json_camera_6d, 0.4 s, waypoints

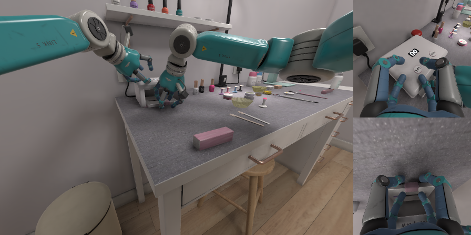R -39 -59 488, -27 65 71, -88 -47 10, 43, tips 0 -28 123, 29 0 123, 0 29 123, -29 0 123. L -118 -161 479, 36 10 93, 77 -59 -24, 44, tips 0 29 123, 29 0 123, 0 -28 123, -29 0 123. Camera 918, 0 -91 -41
{"right": {"position": [-0.039, -0.059, 0.488], "rotation": [-0.397, 0.594, -0.699, -0.876, -0.472, 0.096], "gripper": 0.043, "thumb": [0.000, -0.028, 0.123], "index": [0.029, 0.000, 0.123], "middle": [0.000, 0.029, 0.123], "ring": [-0.029, 0.000, 0.123]}, "left": {"position": [-0.118, -0.161, 0.479], "rotation": [-0.523, -0.803, 0.287, 0.773, -0.588, -0.238], "gripper": 0.044, "thumb": [0.000, 0.029, 0.123], "index": [0.029, 0.000, 0.123], "middle": [0.000, -0.028, 0.123], "ring": [-0.029, 0.000, 0.123]}}

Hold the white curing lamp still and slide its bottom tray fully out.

{"right": {"position": [-0.039, -0.059, 0.488], "rotation": [-0.397, 0.594, -0.700, -0.876, -0.472, 0.097], "gripper": 0.015, "thumb": [0.000, -0.007, 0.113], "index": [-0.003, 0.000, 0.107], "middle": [0.000, -0.003, 0.107], "ring": [0.003, 0.000, 0.107]}, "left": {"position": [-0.118, -0.156, 0.481], "rotation": [-0.526, -0.799, 0.292, 0.771, -0.593, -0.234], "gripper": 0.047, "thumb": [0.000, 0.029, 0.123], "index": [0.030, 0.000, 0.123], "middle": [0.000, -0.032, 0.124], "ring": [-0.031, 0.000, 0.124]}}
